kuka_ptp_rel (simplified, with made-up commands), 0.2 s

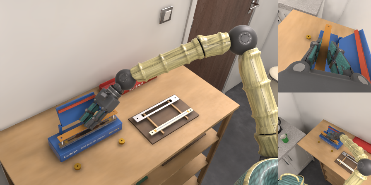R joints 140 22 39 100 12 -26 108, 794 69 131, 24 75 -62, 95 -30 0, 27. Torso joints 462. Base. Camera 249 663 1054, 35 -64 -68, -83 -55 9

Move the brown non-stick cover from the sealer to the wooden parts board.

PTP_REL {A1 2.08, A2 1.50, A3 -0.94, A4 1.55, A5 -0.06, A6 -0.87, A7 0.06}
GRIP(16.0)
